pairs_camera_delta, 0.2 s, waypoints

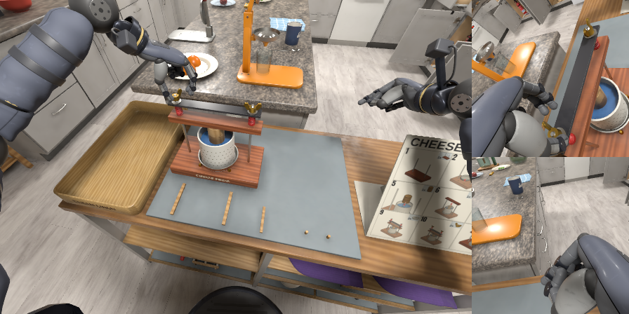R 341 -147 545, -58 16 80, 55 -64 53, 0, tips 21 44 80, 17 47 124, 6 43 75, -10 40 66, -22 39 60. L -149 -169 533, 0 64 77, -84 42 -34, 39, tips 19 -21 125, 24 -75 125, 6 -75 125, -10 -41 66, -21 -40 59. Base. Head 2 51. Camera 597, 0 -63 -77

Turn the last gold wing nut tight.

R: position x=+0 y=+0 z=+0 rotation rx=-0.2 ry=-0.3 rz=-0.9 thumb thumb_x=+0 thumb_y=+0 thumb_z=+0 index index_x=+0 index_y=+1 index_z=+1 middle middle_x=+0 middle_y=+0 middle_z=+0 ring ring_x=+0 ring_y=+0 ring_z=+0 little little_x=+0 little_y=+0 little_z=+0 | L: position x=-11 y=-11 z=+11 rotation rx=+0.0 ry=-1.0 rz=-1.2 grip=+3 thumb thumb_x=-3 thumb_y=+5 thumb_z=+0 index index_x=+0 index_y=+1 index_z=+0 middle middle_x=+0 middle_y=+0 middle_z=+0 ring ring_x=+0 ring_y=+0 ring_z=+0 little little_x=+0 little_y=+0 little_z=-1 | base forward=+1 left=+0 turn_left=+0.0 | head pan=+0.1 tilt=+0.0
